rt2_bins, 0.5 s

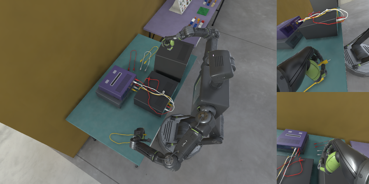R 380 -337 414, 21 37 -91, 87 -50 -1, 11, tips 17 29 106, 17 66 108, 6 44 74, -10 40 66, -21 39 59. L 392 285 44, -28 -11 -95, -26 97 -3, 0, tips 18 -35 105, 19 -56 107, 7 -45 63, -10 -43 56, -22 -42 51. Base. Camera 330 672 1391, 14 -49 -86, -96 -26 0

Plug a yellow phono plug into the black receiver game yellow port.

0 128 128 128 128 128 128 226 128 128 128 128 128 128 128 128 128 128 128 128 128 128 128 146 103 214 101 146 175 255 128 128 128 128 128 128 128 128 128 128 128 128 128 128 128 128 128 128
